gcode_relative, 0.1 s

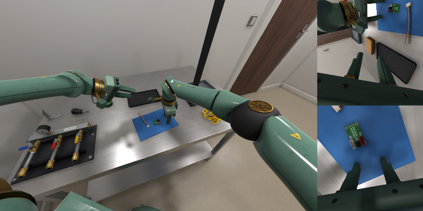R 557 82 815, 0 0 -100, 89 45 0, 45. L 522 259 978, 62 -57 -53, -9 63 -77, 32. Camera 185 23 1283, 68 20 -70, 28 -96 0

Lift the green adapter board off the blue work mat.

T1 G91 G1 X-2.0 Y2.4 Z11.6 A0.0 B0.0 C0.5 S45.0
T2 G91 G1 X10.0 Y2.3 Z0.2
